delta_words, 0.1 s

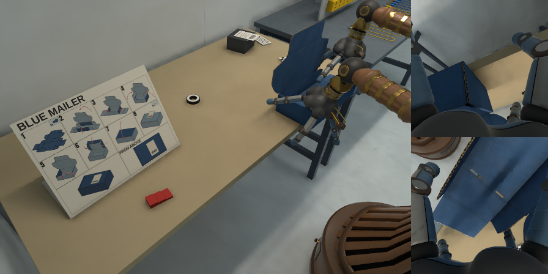R 555 694 1115, -20 97 -14, -62 -1 79, 195, tips 0 -109 179, 146 0 158, 0 109 179, -146 0 157. L 353 733 864, -32 92 20, -41 6 -91, 170, tips 0 95 179, 146 0 158, 0 -95 179, -146 0 158. Base. Camera 748, -1 68 74, 100 1 0

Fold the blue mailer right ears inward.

R left 3 down 2 near 1 tipaway 1 ccw 5 tipleft 1t500500500i500500500m500501500r500500500 L right 1 down 9 near 1 tipnear 3 tipleft 1 open 4i499500500m508496499r500500500 B500500500
